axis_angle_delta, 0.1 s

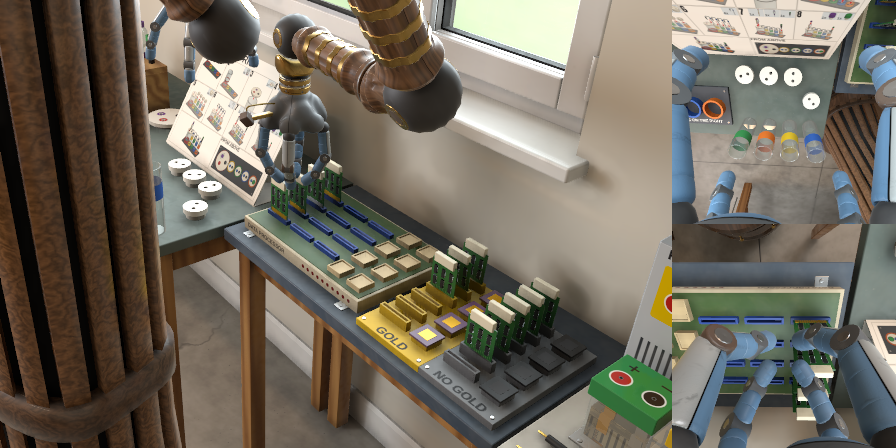R 548 68 121, -1 -1 -100, 89 45 -2, 32, tips 0 -26 179, 26 0 179, 0 26 179, -26 0 179. L 597 347 297, 3 2 -100, 49 -87 0, 195, tips 0 110 179, 110 0 179, 0 -110 179, -110 0 179. Base. Camera -545 -709 791, 74 45 -50, 55 -84 5

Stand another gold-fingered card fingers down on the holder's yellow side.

right position: 1.3 3.7 -0.9; rotation: 0.78 -0.62 0.05 0.8; gripper: 3.2; thumb: 0.0 0.0 0.0; index: 0.0 0.0 0.0; middle: 0.0 0.0 0.0; ring: 0.0 0.0 0.0
left position: 0.0 0.1 0.0; rotation: -0.99 0.08 0.14 0.1
base: 0.0 0.0 0.0
